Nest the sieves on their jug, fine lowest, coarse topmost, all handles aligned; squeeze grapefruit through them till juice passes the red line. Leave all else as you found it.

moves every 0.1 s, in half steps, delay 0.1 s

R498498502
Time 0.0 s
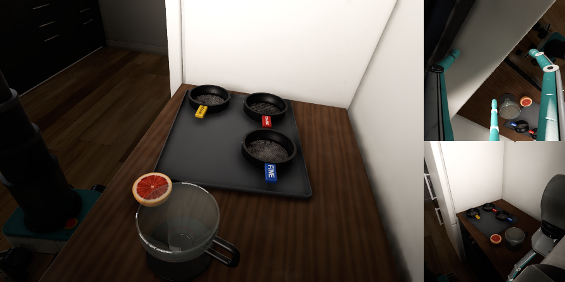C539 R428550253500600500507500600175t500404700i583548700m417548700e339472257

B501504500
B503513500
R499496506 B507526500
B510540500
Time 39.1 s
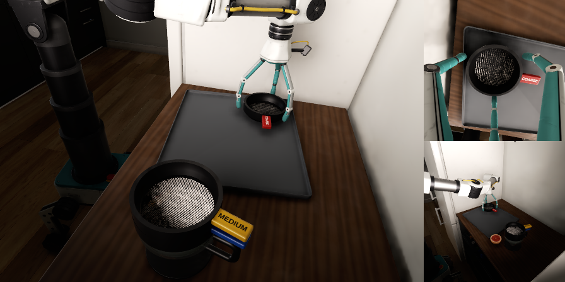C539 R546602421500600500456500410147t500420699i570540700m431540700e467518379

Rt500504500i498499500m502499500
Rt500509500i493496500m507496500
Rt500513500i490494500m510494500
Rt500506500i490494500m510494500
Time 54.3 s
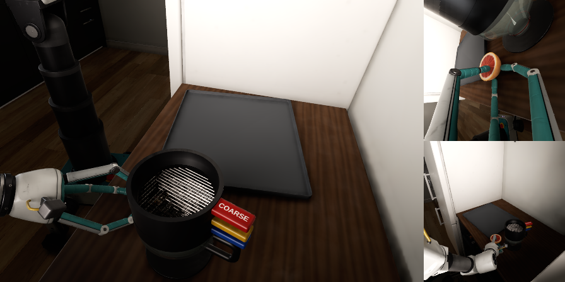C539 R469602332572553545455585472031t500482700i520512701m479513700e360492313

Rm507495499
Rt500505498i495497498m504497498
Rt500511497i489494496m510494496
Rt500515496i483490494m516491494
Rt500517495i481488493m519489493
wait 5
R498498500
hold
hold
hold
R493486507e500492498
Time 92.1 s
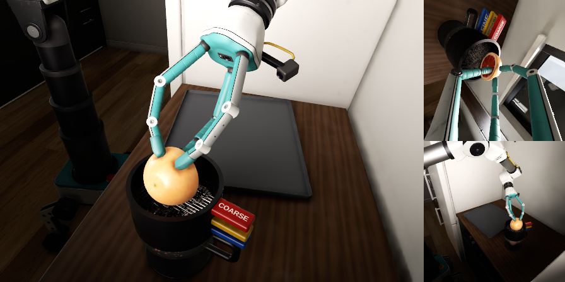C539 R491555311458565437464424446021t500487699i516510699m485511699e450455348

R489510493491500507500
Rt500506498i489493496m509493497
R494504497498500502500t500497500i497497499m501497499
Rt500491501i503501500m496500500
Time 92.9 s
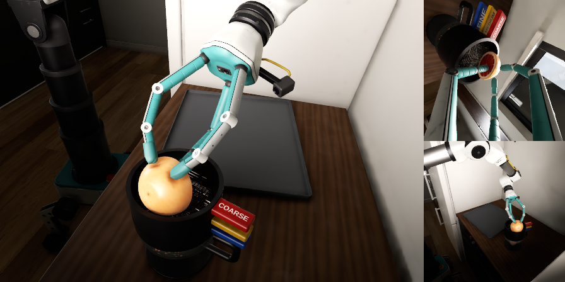C539 R490557309454558433467419452031t500478699i519511699m481511699e453458350

Rt500501500
Rm501500500
hold
hold
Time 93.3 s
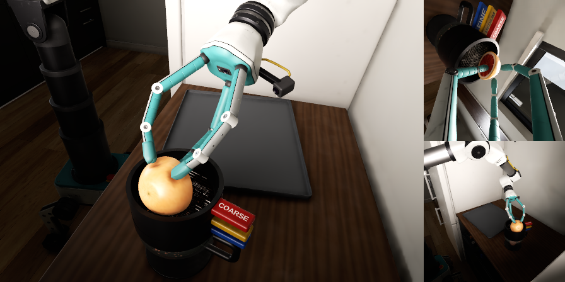C539 R490557309454558433467419452034t500477700i520512699m480511699e453458350

hold
hold
hold
hold
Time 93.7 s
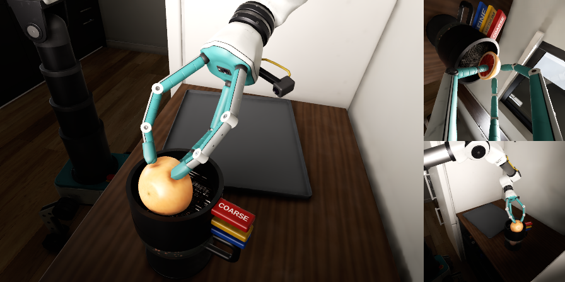C539 R490557309454558433467419452033t500477700i520512699m481512700e453458350

hold
hold
hold
hold
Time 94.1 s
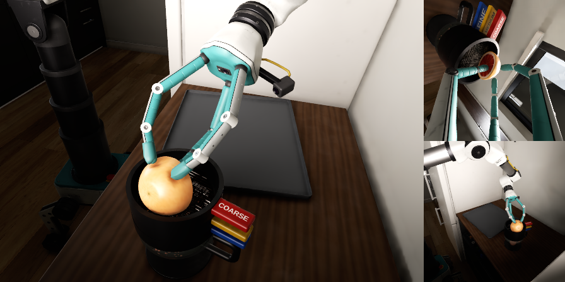C539 R490557309454558433467419452033t500477700i520512699m481512700e453458350

hold
hold
hold
R503496510
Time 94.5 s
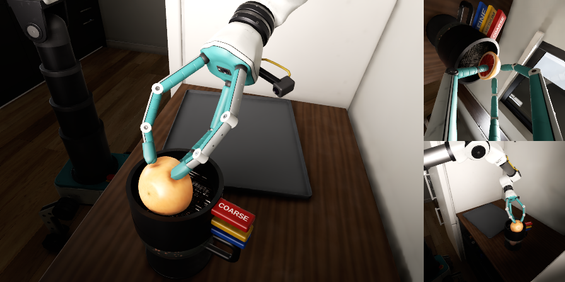C539 R490557309454558433467419452033t500477700i520512699m481512700e453458350

R508496519
R513496526502500496500
R517494530507500495500
R516494532515500490500
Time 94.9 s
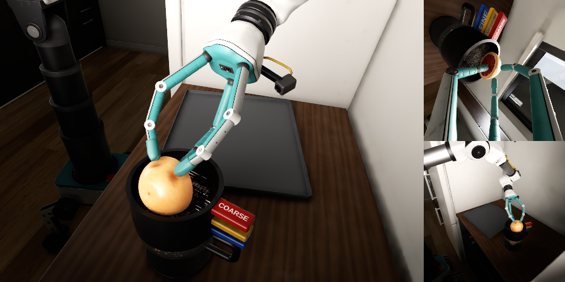C539 R491557311454559433467419452033t500477700i520512699m481512700e454458351

R518492534520500486500
R518492534524500483500
R518490532526500481500t500503500i498499500m502498500
R511478524528500481500t500505500i496498500m504497500
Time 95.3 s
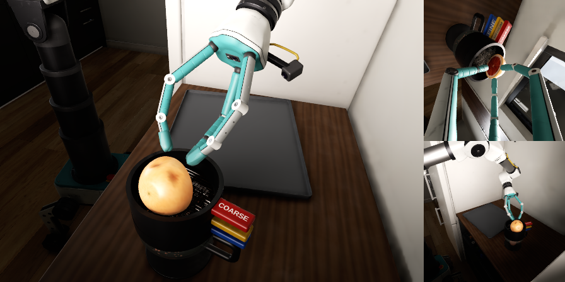C539 R494557316458567439462426445033t500477700i520512699m481512700e452456349

R505466513531500480500t500505500i496498500m504497500
R494460497535500476500t500505500i496498500m504498500
R486464486542500473500t500505500i496498500m504498500
R479478477548500468500t500505500i496498500m504498500e377514399
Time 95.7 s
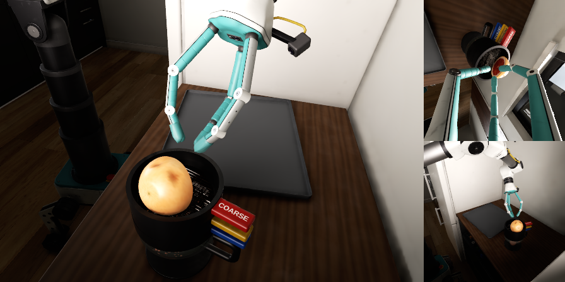C539 R497554319466580451455440434022t500483700i516509699m485508699e443452342

R475492471552500466500t500505500i496498500m504498500e364538393
R474504467553500464500t500505500i496497500m504498500
R474508467548500466500t500505500i496497500m504498500
R475512471542500471500t500505500i496497500m504498500
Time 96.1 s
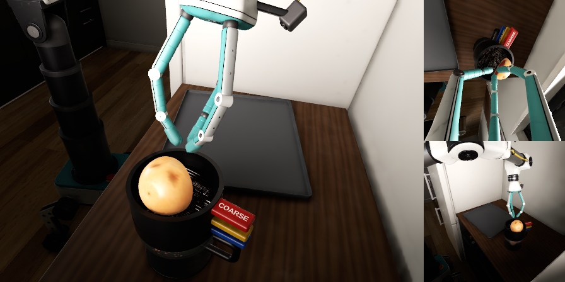C539 R495553316482595474447469421010t500490700i511507699m490506699e423455326

R477512475535500476500t500505500i496498500m504498500
R482510482526500483500t500504500i496498500m504497500
R487506488518500488500i496498500m504497500
R491504493t500507499i496497500m505497500
